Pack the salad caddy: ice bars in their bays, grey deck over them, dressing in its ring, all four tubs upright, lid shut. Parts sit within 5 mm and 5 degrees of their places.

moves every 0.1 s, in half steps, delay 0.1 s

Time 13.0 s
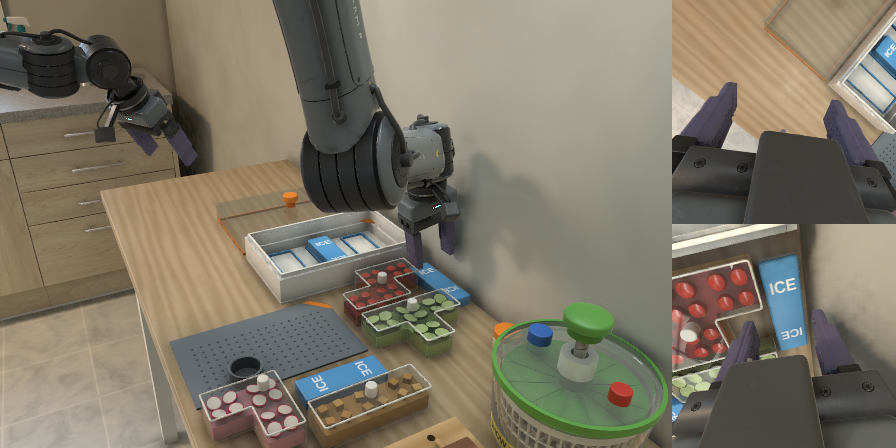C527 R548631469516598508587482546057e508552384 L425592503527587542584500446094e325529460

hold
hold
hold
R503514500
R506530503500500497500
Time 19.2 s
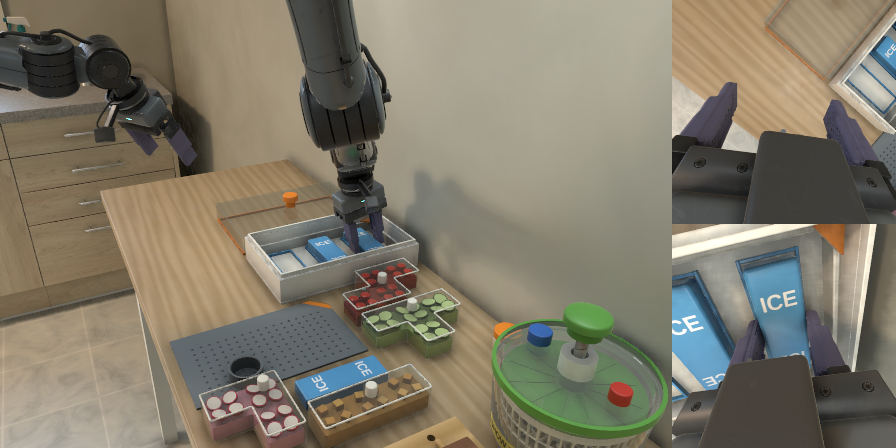C527 R519642505517598508587481545048e505547419 L425592503527587542584500446094e325529460

hold
R499490499
R496466496
R492452476497510500500
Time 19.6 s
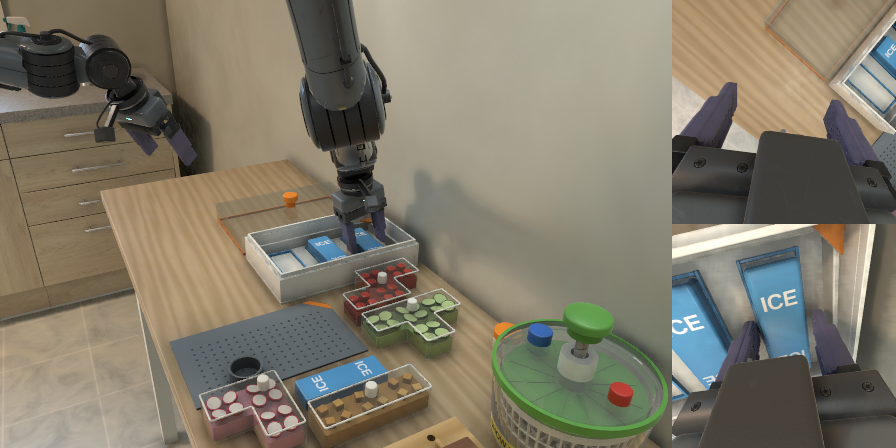C527 R519640504517598508587481545057e505547417 L425592503527587542584500446094e325529460

R490448446497526500500
R489456420500538500500
R487468398500546500500
R487476390500552500500
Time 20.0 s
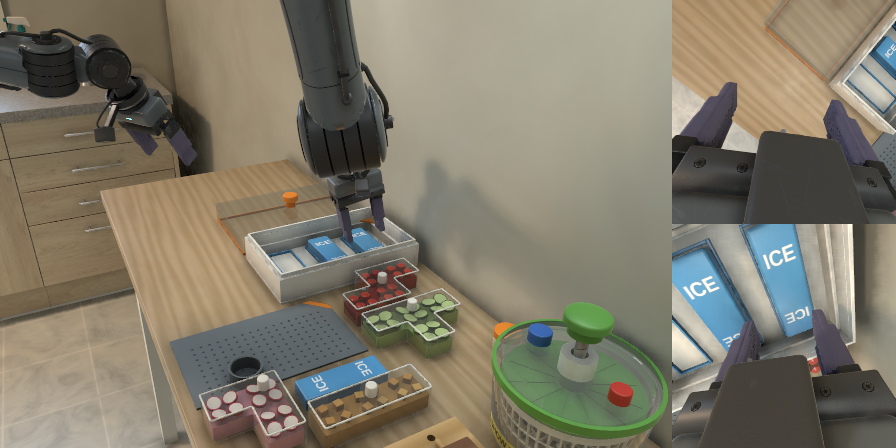C527 R517629491519598504595481526057e504552398 L425592503527587542584500446094e325529460

R484482390500552500500
R484488390500552500500
R485494389500552500500
R484496390499552501500
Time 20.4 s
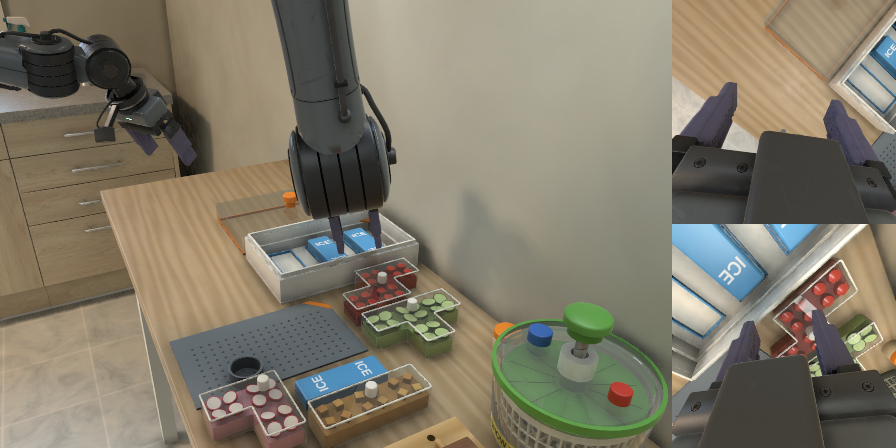C527 R514625470519598498598481492057e503553382 L425592503527587542584500446094e325529460

R482498391499552501500
R482500391499552499500
R484502390499552499500
R484504390500552500500
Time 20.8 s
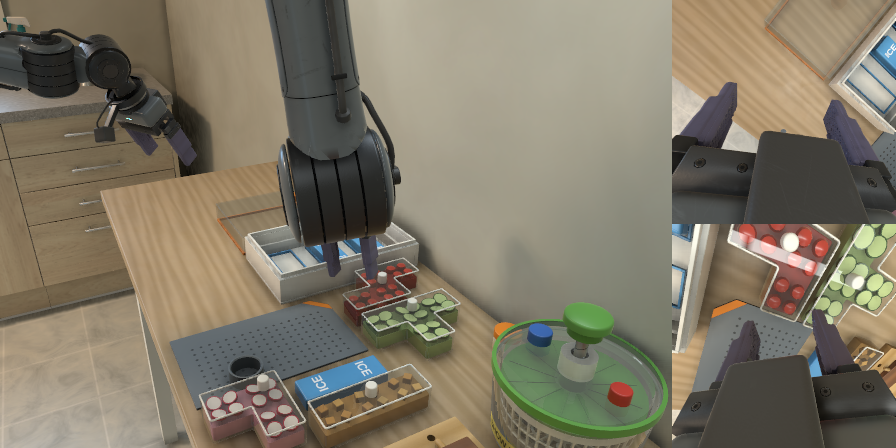C527 R509625442516598490584481450057e502549359 L425592503527587542584500446094e325529460

R482508391500552500500
R484512396500550500500
R485518403500546500500
R486522422499538501500e424478463
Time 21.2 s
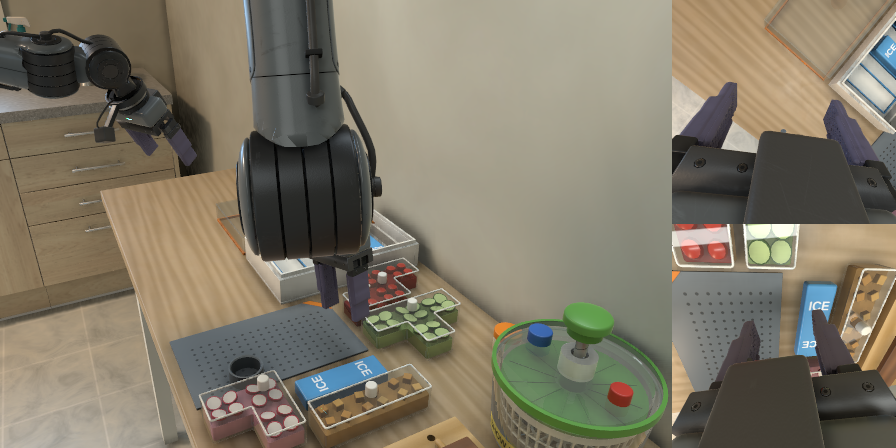C527 R506627418510598485558482421057e490542343 L425592503527587542584500446094e325529460

R489524448497526500500e436488486
R497520472499514499500
R500510489
hold
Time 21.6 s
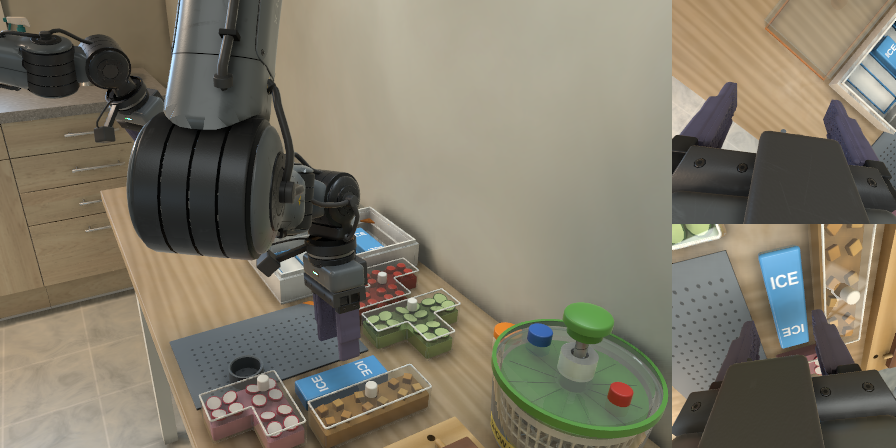C527 R504631408507598483544481412057e480540341 L425592503527587542584500446094e325529460

hold
hold
hold
R499500501
hold
